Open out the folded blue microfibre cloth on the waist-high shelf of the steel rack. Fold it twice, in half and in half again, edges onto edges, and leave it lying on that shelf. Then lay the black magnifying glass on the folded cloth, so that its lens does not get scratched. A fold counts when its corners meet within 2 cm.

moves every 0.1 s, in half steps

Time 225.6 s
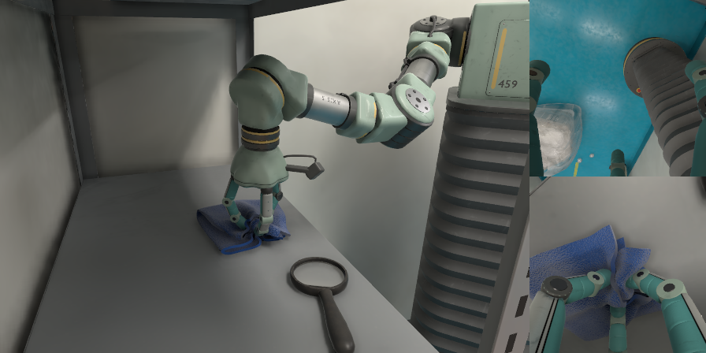C520 R497577391497599511434506425019t500484645i510506646m480512645e562534414 L641533365500600500410500544142t500582647i571459647m429459647e711475354

Rt500474501i528515501m483509502
Rt500474501i525514501m483510502
Rt500481500i513507500m485509502
Rt500487499m488508501
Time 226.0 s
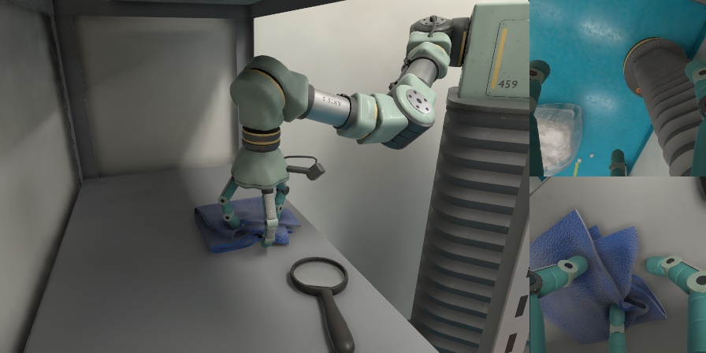C520 R498578391497599511434506425069t500454646i536521647m464519646e562534414 L641533365500600500410500544142t500582647i571459647m429459647e711475354

Ri501500500m490507501
Ri498499500m498503501
Rt500508500i491495498m510495499
R503498503t500515499i485491496m518490496
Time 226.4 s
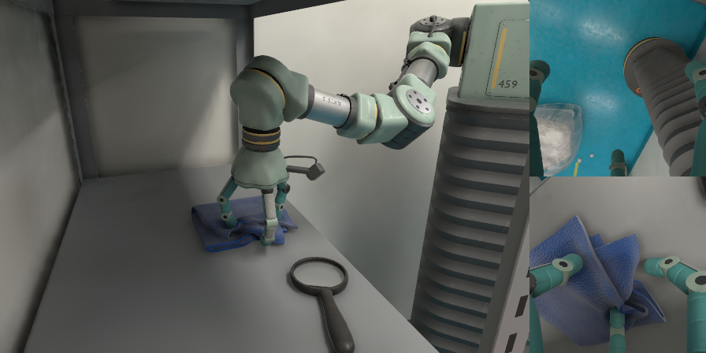C520 R497578391497599511434506425066t500454646i532518646m464520646e562534414 L641533365500600500410500544142t500582647i571459647m429459647e711475354

R504500502499500498500t500517498i484491495m520489495
Rt500512499i489494497
Ri495498500m507497500
Rt500503501i500500502m502499502
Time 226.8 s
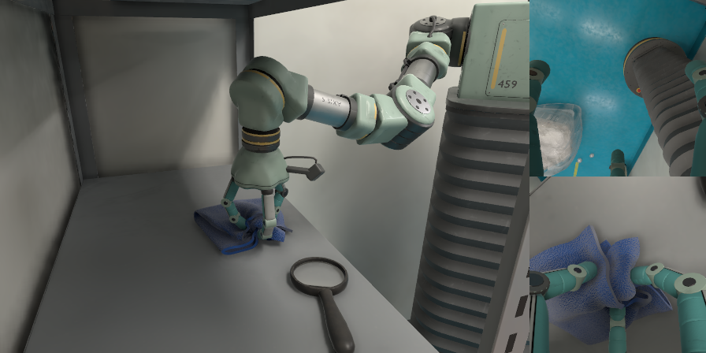C520 R498578391497599511434506425037t500468645i520511643m479512643e562534414 L641533365500600500410500544142t500582647i571459647m429459647e711475354

R505496503m500500502
Rt500501501i502501502
R504498502m500500501
Rm500500501
R504500502m500500501
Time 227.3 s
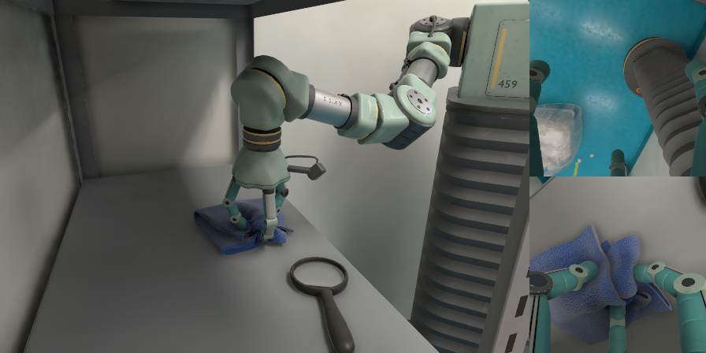C520 R498578390497599511434506425039t500468646i522513646m478513645e563534413 L641533365500600500410500544142t500582647i571459647m429459647e711475354

Ri501500501m500501501
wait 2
R504500502
Rm500500501
hold
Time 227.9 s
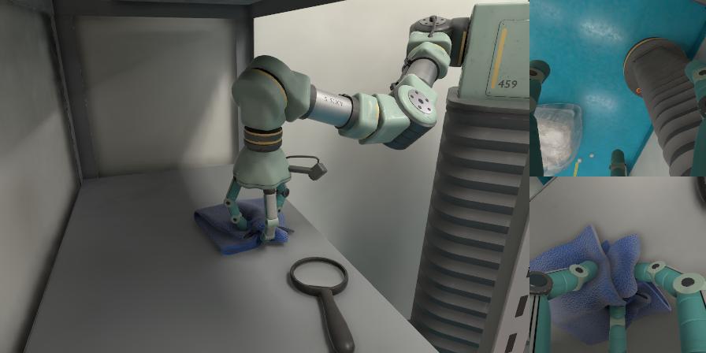C520 R499578390497599511434506425041t500468646i523513646m477513646e563534413 L641533365500600500410500544142t500582647i571459647m429459647e711475354

Ri500501500
hold
R504500502
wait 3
Rt500500501m500501500
R503498500t500496501i505503501m496503501
R503496500t500488501i514507501m487508501
R503496500t500484500i519510500m482512500
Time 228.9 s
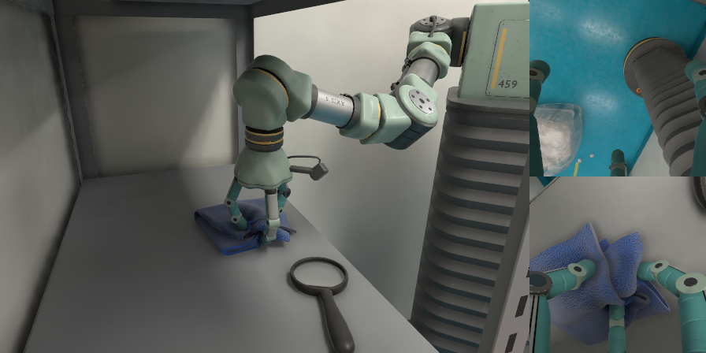C520 R499577390497599511434506425051t500463647i528516647m473514647e563534413 L641533365500600500410500544142t500582647i571459647m429459647e711475354

Rt500486499i515509499m483511499
R501498502t500490499m486510499
Rt500493499m490507499
R501498502m492506500
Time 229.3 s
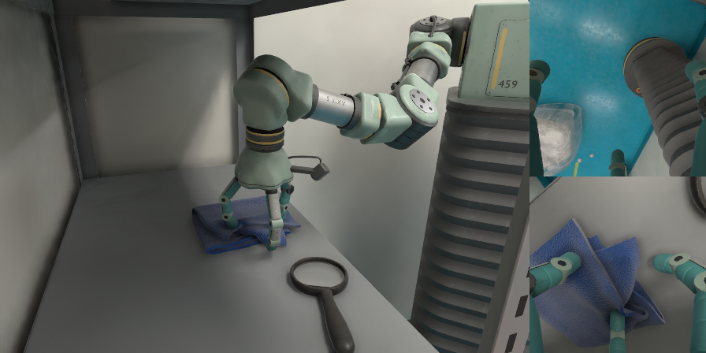C520 R499577389497599511434506425085t500448646i542525646m456525646e563534413 L641533365500600500410500544142t500582647i571459647m429459647e711475354

R501496502t500501500i501500500m495504500
Ri499499500m499501500
R501496502t500506500i493496499m508495500
R503498500t500510500i487493499m515491500
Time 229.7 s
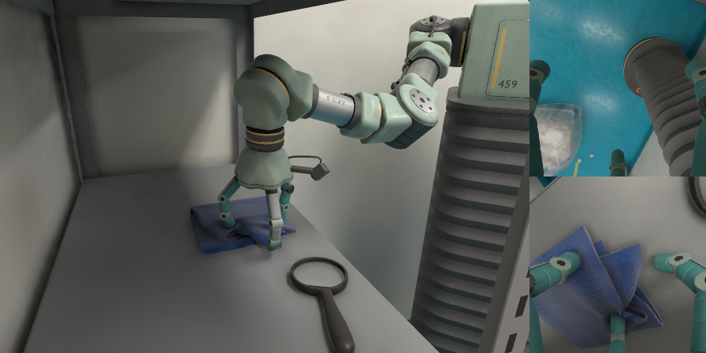C520 R499577389497599511434506425085t500449646i541524646m453527646e563534413 L641533365500600500410500544142t500582647i571459647m429459647e711475354

Rt500512499i486492498m517490499
R504498499i491495499m512493499
Rt500506500i495497500m507496500
Rt500504500
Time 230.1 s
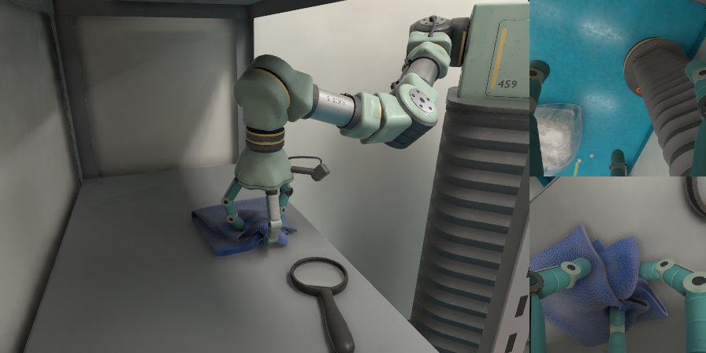C520 R499577388497599511434506425056t500461646i528517645m468518645e563533413 L641533365500600500410500544142t500582647i571459647m429459647e711475354

Ri500499501
Rt500502500
R501498502
Rm501500501
hold
R503494503t500500501i500501501
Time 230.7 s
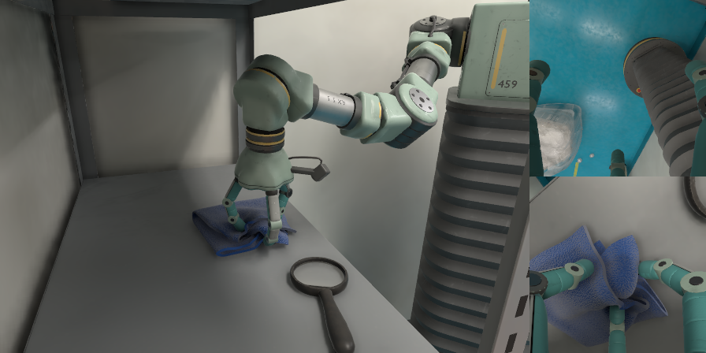C520 R499577388497599511434506425054t500464646i528516646m469517646e563533413 L641533365500600500410500544142t500582647i571459647m429459647e711475354

R503476503m500501500
R503454503
R503438503t500501500m501500500
R503438503i500499500
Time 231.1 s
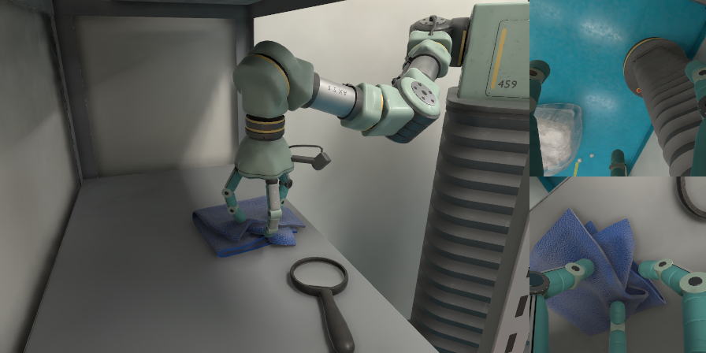C520 R499571388497599510434506425054t500464647i529517647m469518646e563530411 L641533365500600500410500544142t500582647i571459647m429459647e711475354

R503456503t500493500i509505500m494504500
Rt500486500i515508500m487507500
R501492504
hold
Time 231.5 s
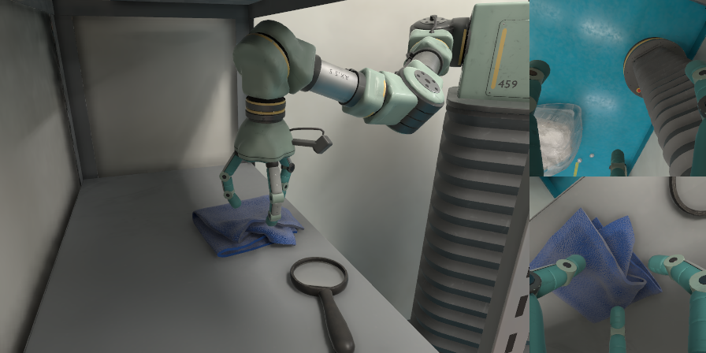C520 R500566388497599510434506425078t500452647i540523647m459523647e563526410 L641533365500600500410500544142t500582647i571459647m429459647e711475354

Rm497502500
R503498503501500502500t500505500i496498500m504498500
R501502502510500505500t500512500i490494500m511494500
R497506500519500507500t500512500i490494500
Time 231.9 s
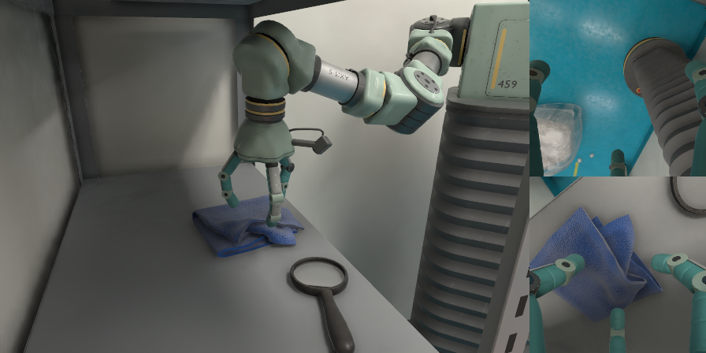C520 R499566388496599512434507425073t500456647i539522647m461522647e563526410 L641533365500600500410500544142t500582647i571459647m429459647e711475354

R494512500525500508500t500511500i490494500m510494500
R493514501525500508500t500506498i492496498m508496498
R497518503t500503500i497499500m502499500
R501522504508500503500t500505499i494497498m506497499
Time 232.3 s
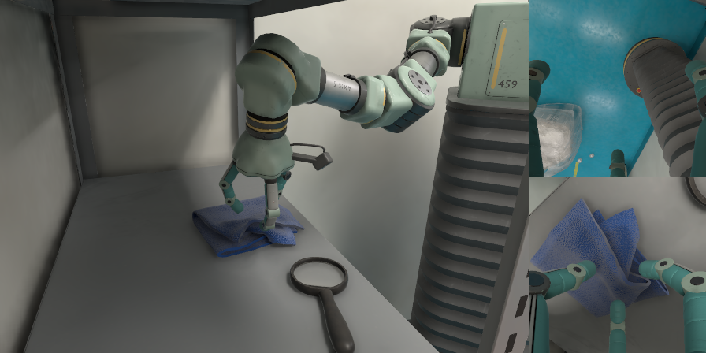C520 R498569388492596526433515427051t500466646i529517646m471517646e560526412 L641533365500600500410500544142t500582647i571459647m429459647e711475354

R502524506t500512497i486492495m514492495
R504524505t500502500i496498500m503498500
R503522503t500496502i504502502m496503502
R503522503t500493502
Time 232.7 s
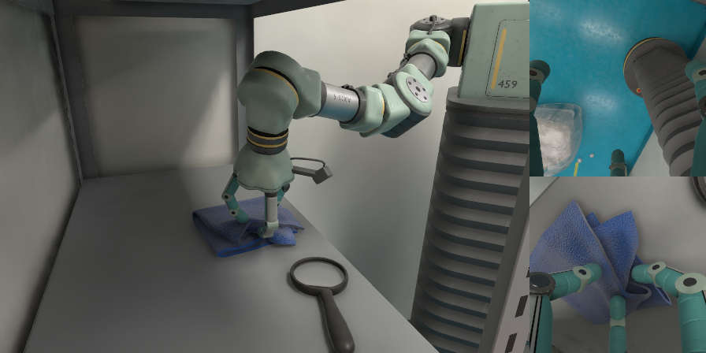C520 R498574388492596528433515427040t500470646i523514645m476514645e560529413 L641533365500600500410500544142t500582647i571459647m429459647e711475354

R501514504
R504506505
Rm498501500
hold
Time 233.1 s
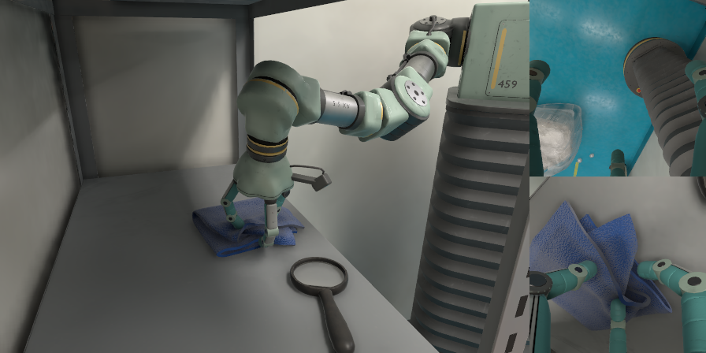C520 R498576388491596527433515427049t500467646i528516646m472516646e560530413 L641533365500600500410500544142t500582647i571459647m429459647e711475354

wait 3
Rm499500501
R502496506
Rm499500501
hold
hold
Rt500504500i497498500m504498500
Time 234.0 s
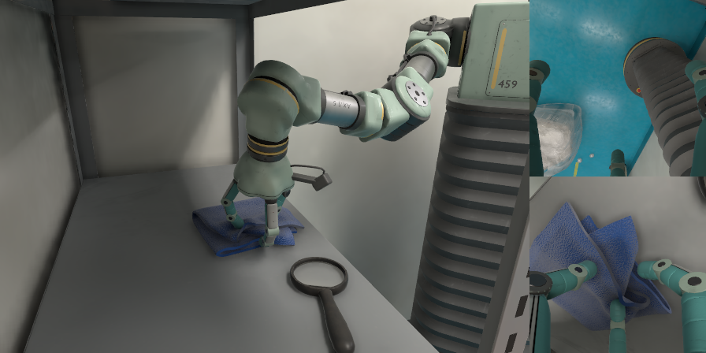C520 R498576388491596527433515427050t500467646i528516646m471517647e560530413 L641533365500600500410500544142t500582647i571459647m429459647e711475354

Ri496498500m505497499
Rt500505500i496498500m505497499
Rt500505500i496498500m505497499
Ri496498500m504498500
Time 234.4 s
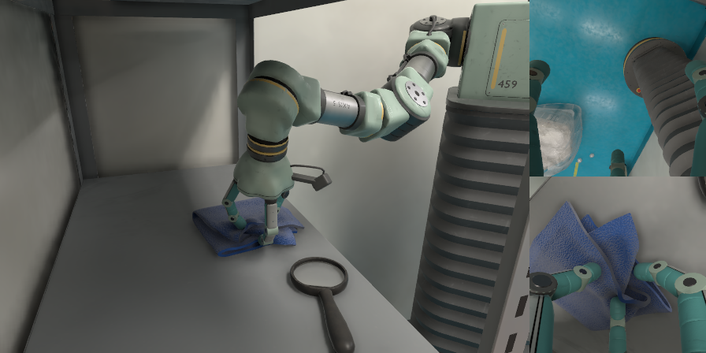C520 R498576388491596527433515427039t500472646i524514646m476514646e560530413 L641533365500600500410500544142t500582647i571459647m429459647e711475354

Rt500505500i496498500m504498500
R504496505t500505500i496498500m504498500
Rt500505500i496498500m504497500
Rt500505500i496497500m505497500
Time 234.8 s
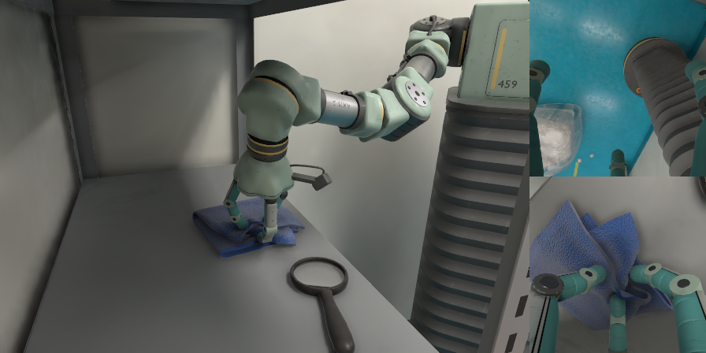C520 R498576388491596527433515427029t500478647i519511646m479512647e560530413 L641533365500600500410500544142t500582647i571459647m429459647e711475354

Rt500505500i496497500m505497500
Rt500505500i496497500m505497500
Rt500505500i496498500m506497499
Rt500505500i495498500m506497499
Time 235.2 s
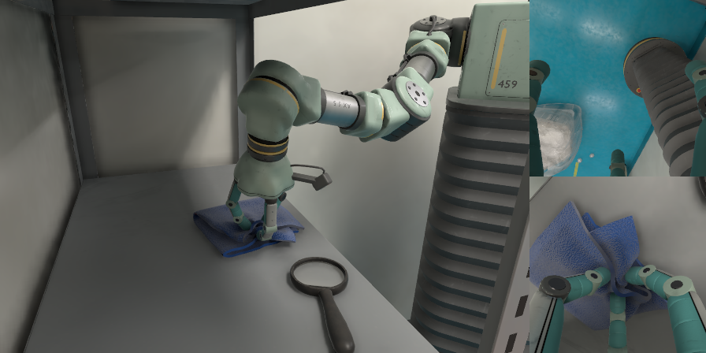C520 R498576388491596527433515427019t500483647i515508647m483510647e560530413 L641533365500600500410500544142t500582647i571459647m429459647e711475354

Rt500506500i495498500m506497499
Rt500506499i495497499m506497499
Rt500507499i495496499m506496499
Rt500508499i494496499m507496499
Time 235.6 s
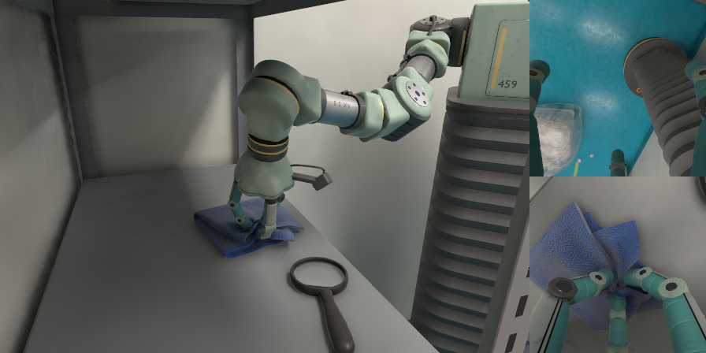C520 R498576388491596527433515427013t500487648i512507647m486508648e560530413 L641533365500600500410500544142t500582647i571459647m429459647e711475354

Rt500502499m502498499
Rt500505498i496497498m505497498
Rt500511495i489493494m512493494
Rt500516493i484490490m518489490
Rt500518490i480488487m521488487
hold
R502498506t500517491
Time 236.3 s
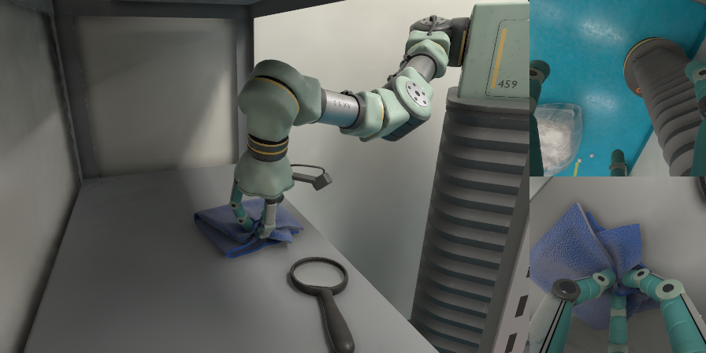C520 R498576388491596527433515427008t500490648i510507648m488507648e560530413 L641533365500600500410500544142t500582647i571459647m429459647e711475354

hold
hold
R502498506
hold
R501498507
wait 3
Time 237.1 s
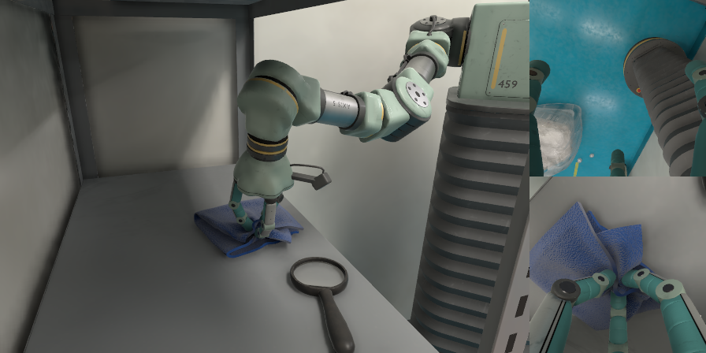C520 R498576389491596527433515427008t500490648i510507648m488508648e560530413 L641533365500600500410500544142t500582647i571459647m429459647e711475354

R501498507
hold
R501498507
hold
R501496507
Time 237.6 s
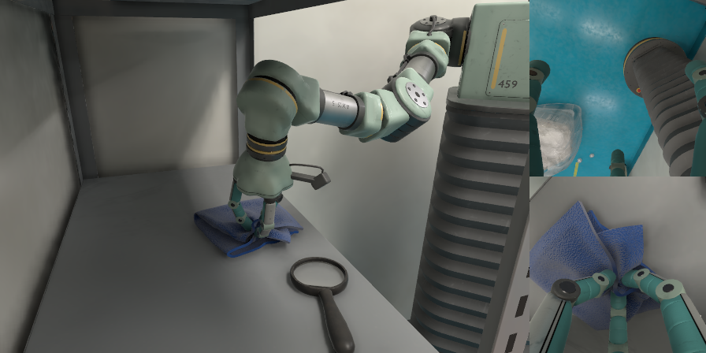C520 R498576389491596527433515427008t500490648i510507648m488508648e560531413 L641533365500600500410500544142t500582647i571459647m429459647e711475354

hold
R502494509
R499480514
R497462521
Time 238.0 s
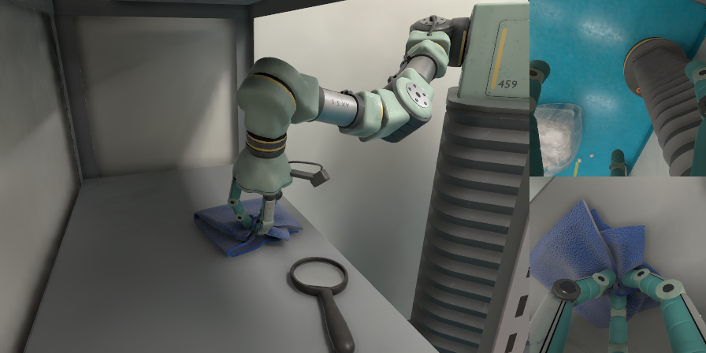C520 R497575391492596527433515427008t500490648i510507648m489508648e560531413 L641533365500600500410500544142t500582647i571459647m429459647e711475354

R495446525
R495446525
R497460518
hold
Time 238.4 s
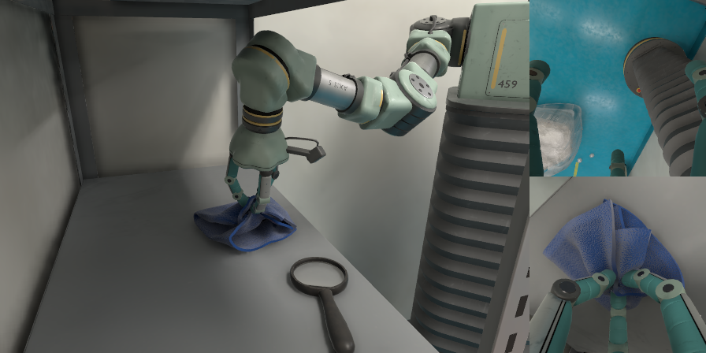C520 R496567394491596527433515427008t500490648i510507648m489508648e561527412 L641533365500600500410500544142t500582647i571459647m429459647e711475354

hold
hold
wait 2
R502490511492500507500
R500484518483498514500
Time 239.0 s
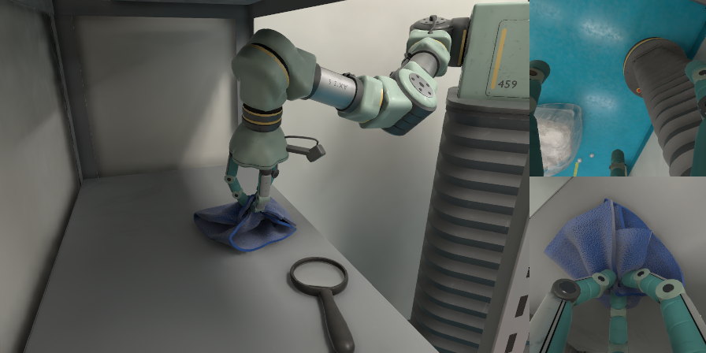C520 R496567394491596526433514427008t500490648i510507648m489508648e562527411 L641533365500600500410500544142t500582647i571459647m429459647e711475354

R499480527476498521500
R499478530473498523500
R498476531473498523500
R496478530473498523500
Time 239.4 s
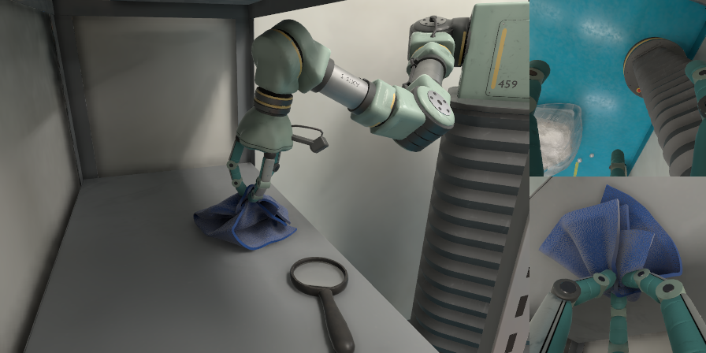C520 R495563398478597510434492426008t500490648i510507648m489508648e570535410 L641533365500600500410500544142t500582647i571459647m429459647e711475354

R495478531474498525500
R496478530471500525500
R498478528475500524500
R500482524477500520500
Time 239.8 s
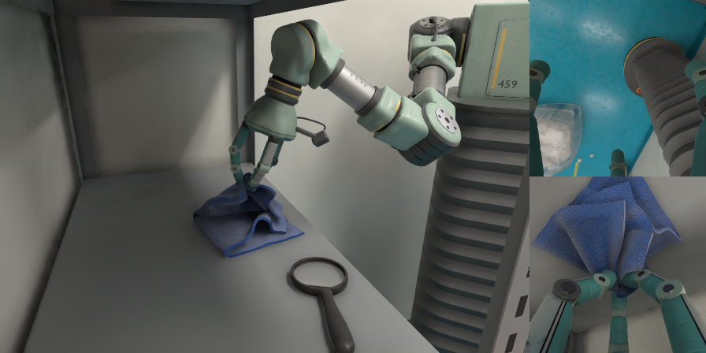C520 R494560403463593494437470429008t500491647i510508648m489508648e574542412 L641533365500600500410500544142t500582647i571459647m429459647e711475354

R500488516488498513500
hold
R500496503498500501500
hold
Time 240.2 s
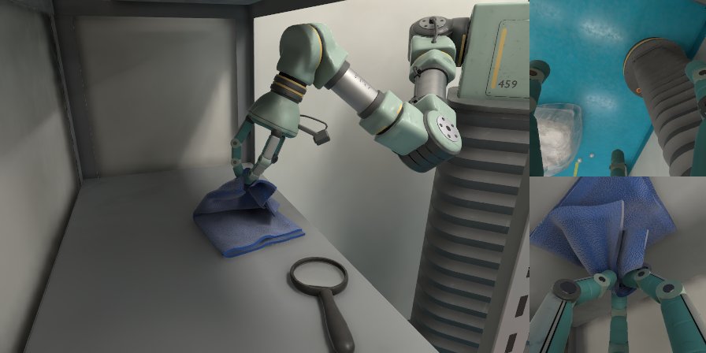C520 R493558404458590488439462430008t500491647i510508648m489508648e576545413 L641533365500600500410500544142t500582647i571459647m429459647e711475354

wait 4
R501498502
hold
hold
hold
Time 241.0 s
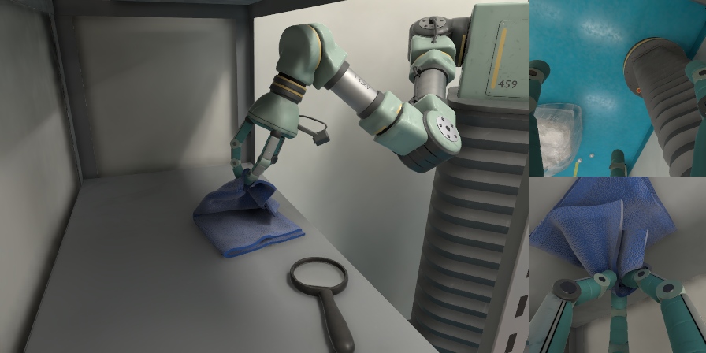C520 R493559404458590488439462430008t500491647i510508648m489508648e575545413 L641533365500600500410500544142t500582647i571459647m429459647e711475354

R481496530498492501500
R460496561498486501500
R439496589498480501500
R431500598499480498500
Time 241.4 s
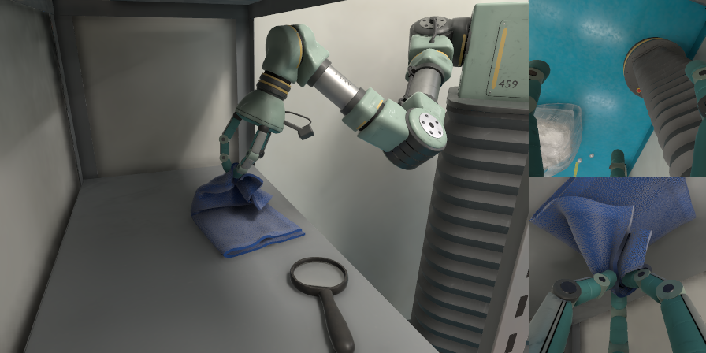C520 R486559414459590484445462425008t500491647i510508648m489508648e570544415 L641533364500600500410500544142t500582647i571459647m429459647e711475354

R429504598504482489500
R430508594509484479500
R438510582514488470500
R446512570518494463500
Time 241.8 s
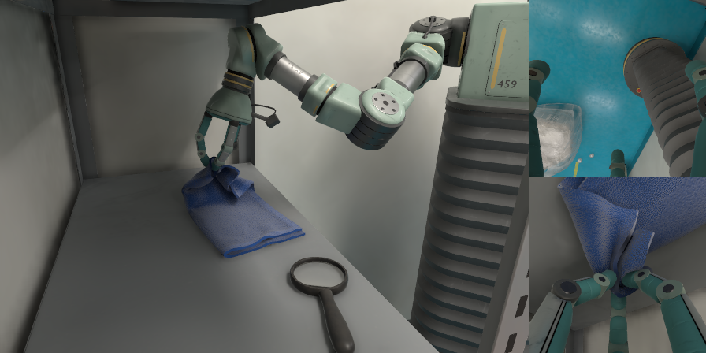C520 R474561430473595486448473419008t500491647i510508648m489508648e552536421 L641533365500600500410500544142t500582647i571459647m429459647e711475354

R453514559521498461500
R456518556521500461500
R457524558517500467500
R459532559513500475500
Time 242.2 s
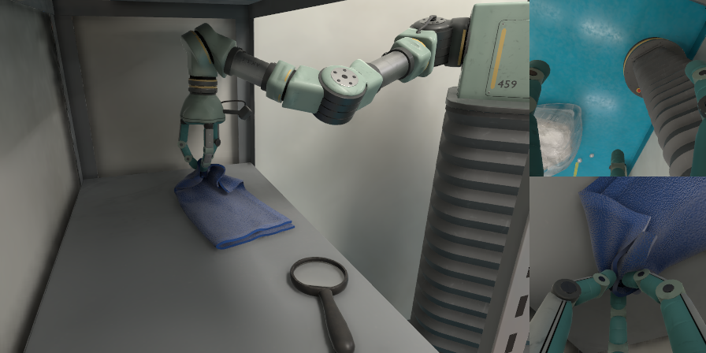C520 R466565440496600498445496417007t500490648i510508648m489507647e536526431 L641533365500600500410500544142t500582647i571459647m429459647e711475354

R463538555507500486500
R471538549
R483524533
hold
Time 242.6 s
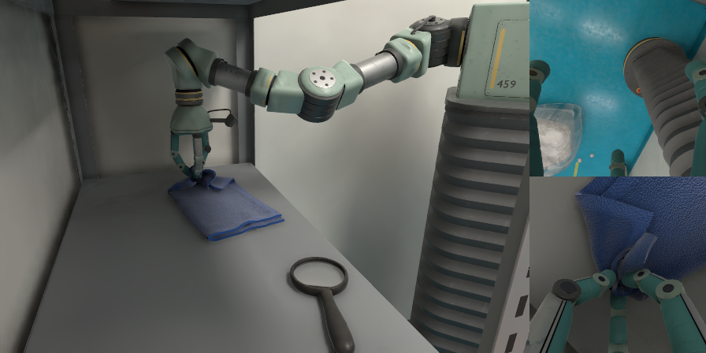C520 R460572448501600500445500417007t500490648i510507648m489507647e529527442 L641533365500600500410500544142t500582647i571459647m429459647e711475354

hold
hold
hold
hold
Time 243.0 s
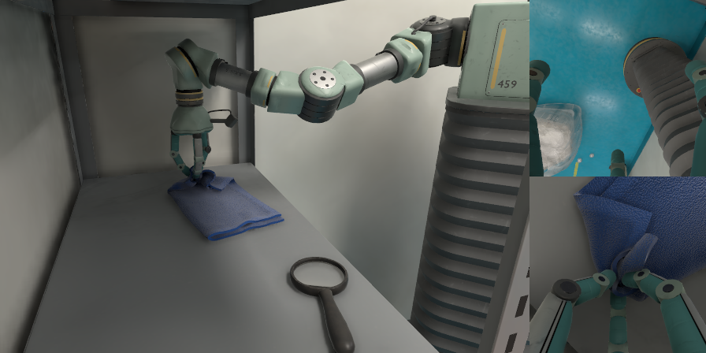C520 R460572448500600500445500417007t500490648i510507648m489507647e529528442 L641533365500600500410500544142t500582647i571459647m429459647e711475354

hold
R504496502
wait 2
Ri482488488m518489489
R505494503t500507495i490493492m510494493
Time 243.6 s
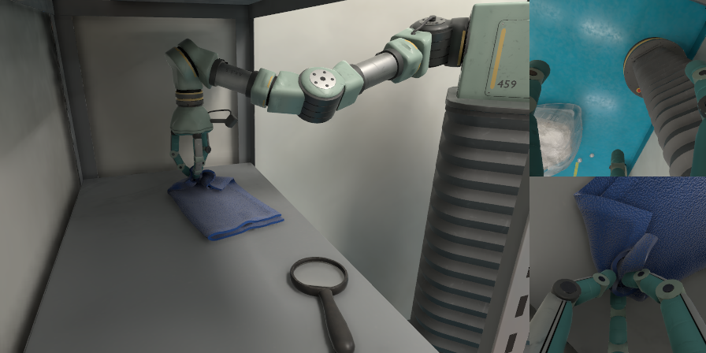C520 R460572448500600500445500417008t500490648i510507648m489507647e529528442 L641533365500600500410500544142t500582647i571459647m429459647e711475354

R504494505t500490498i506502497m494502498
R502494506t500480499i517508499m484509500
R501492507t500479500i519510500m482510501
R499490508t500485500i515508501m486509501
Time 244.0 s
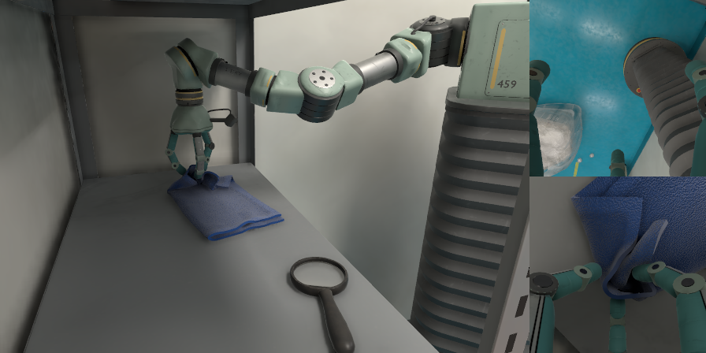C520 R460571449500600500445500417043t500470647i525515646m474515647e528528442 L641533365500600500410500544142t500582647i571459647m429459647e711475354

R499488508t500494500i507504500m494504500
R499488508t500499500i502501500m499501500
R499486508
R499486508i499500500
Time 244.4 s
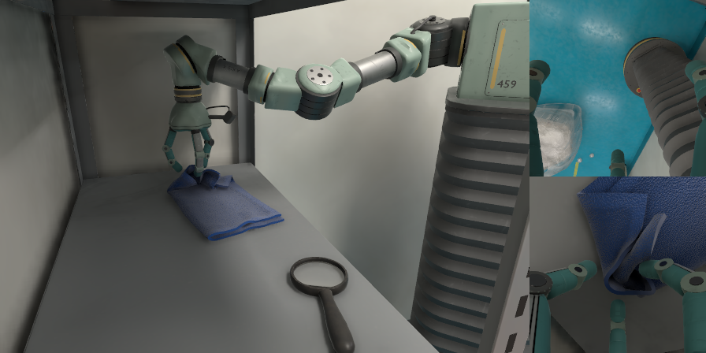C520 R459570450500600500445500417051t500467647i529517647m471517647e527526443 L641533365500600500410500544142t500582647i571459647m429459647e711475354

R501484507
R502484506
R504480505498500510500
R505476503494500521500
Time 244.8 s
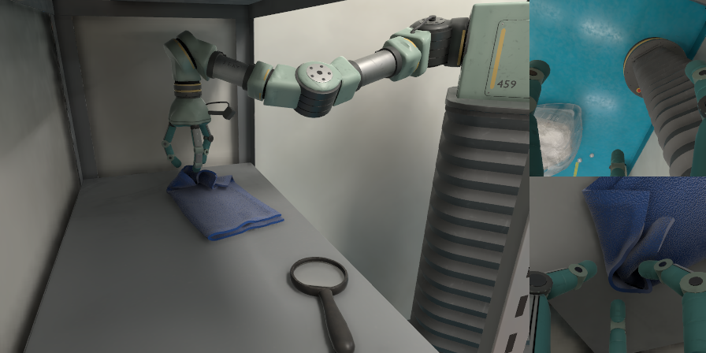C520 R458567451497600499445498417050t500467647i529517646m471517647e527525443 L641533365500600500410500544142t500582647i571459647m429459647e711475354

R507474502492500531500
R511472501490500535500
R526470499490500538500
R541470496490500538500
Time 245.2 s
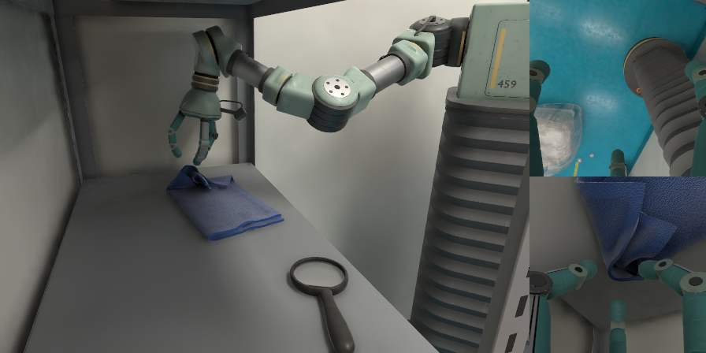C520 R460563451476597493447481417050t500467647i528517646m471517647e535531436 L641533365500600500410500544142t500582647i571459647m429459647e711475354

R557474493490500532500
R562478492492500525500
R547484497495500515500
hold
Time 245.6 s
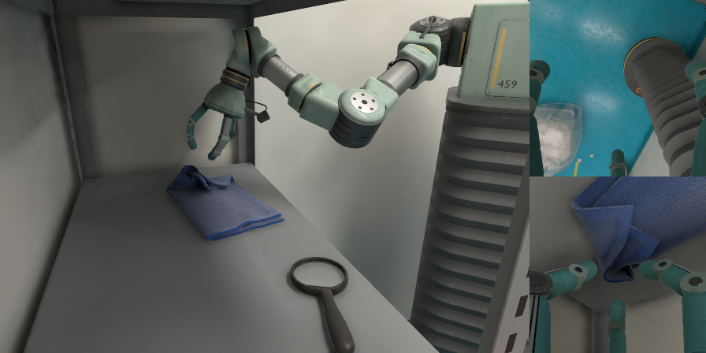C520 R469559449462592488451469418050t500467647i528517646m471517647e546537427 L641533365500600500410500544142t500582647i571459647m429459647e711475354

hold
hold
hold
hold
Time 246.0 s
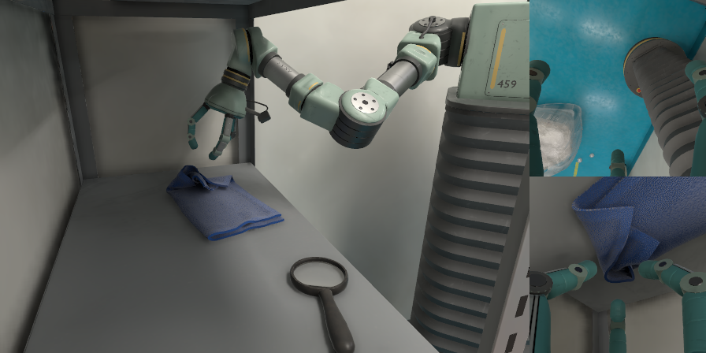C520 R469560449462592488451469418050t500467647i528517646m471517647e546537426 L641533365500600500410500544142t500582647i571459647m429459647e711475354

hold
hold
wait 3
R511502482502504490500t500492500i508504500m493504500
R518508463505508478500t500490500i509505500m491505500
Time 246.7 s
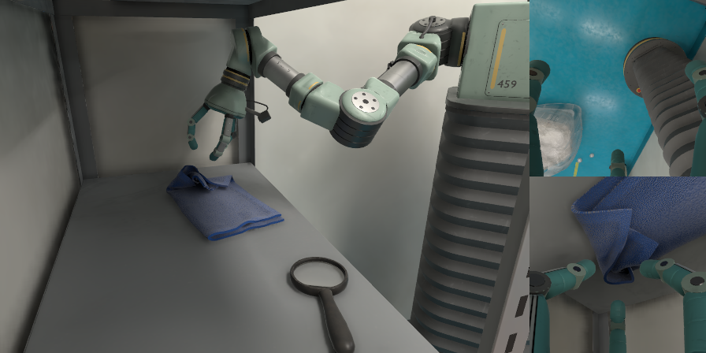C520 R470560448465593490449471419058t500463647i532519647m468518647e546537426 L641533365500600500410500544142t500582647i571459647m429459647e711475354

R529514441507510468500
R531516434508512464500m496502500
R534518429509512461500
R533520427509512461500
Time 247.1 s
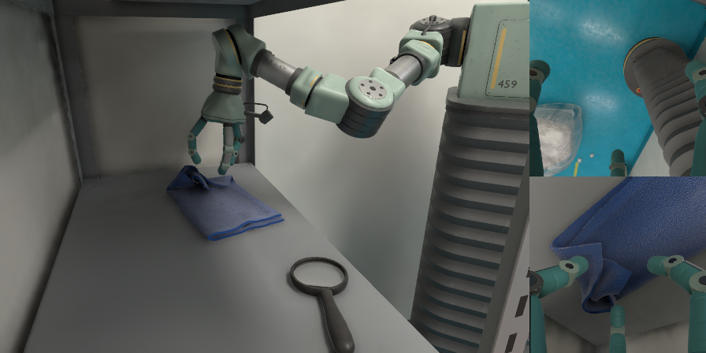C520 R476564436486599496438489422070t500457647i537522646m463521647e547531422 L641533365500600500410500544142t500582647i571459647m429459647e711475354

R530536421508512467500
R525552418506508476500
R518560435504504486500
R512558458500502494500
